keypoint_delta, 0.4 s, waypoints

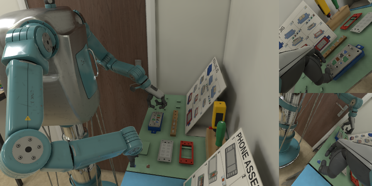R -54 597 593, 0 100 1, 15 -1 99, 7, tips 18 31 107, 18 63 108, 6 43 74. L 62 569 935, 1 100 -1, -96 1 26, 11, tips 18 -28 106, 18 -65 108, 6 -43 74. Base. Camera 624, -3 45 89, 100 6 0

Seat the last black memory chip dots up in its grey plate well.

R500500502499499492501500501t500500500i499500500m500500500 L529500599497500490507500514t500500500i500500500m500500499 B500499500
